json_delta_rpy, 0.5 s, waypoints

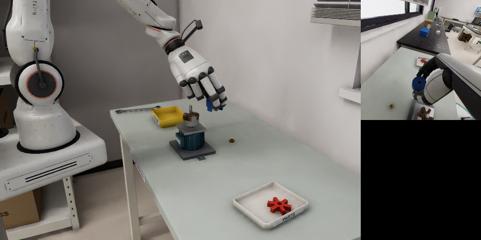R 520 -203 996, 38 -15 -91, -35 -94 1, 46, tips 21 32 176, 34 98 178, 8 99 178, -14 60 80, -31 60 72. Camera -153 -892 1314, 57 73 -37, 78 -62 -4

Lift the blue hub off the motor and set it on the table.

{"arm": {"position": {"x": 26.1, "y": -92.5, "z": -104.9}, "rotation": {"roll": -0.7, "pitch": -0.4, "yaw": -8.3}, "grip": 0.23, "thumb": {"thumb_x": 2.7, "thumb_y": 32.0, "thumb_z": -8.9}, "index": {"index_x": -2.0, "index_y": -16.5, "index_z": -4.0}, "middle": {"middle_x": -0.5, "middle_y": -15.7, "middle_z": -5.0}, "ring": {"ring_x": -0.2, "ring_y": 0.3, "ring_z": -0.1}, "little": {"little_x": 0.5, "little_y": 0.0, "little_z": -0.2}}}
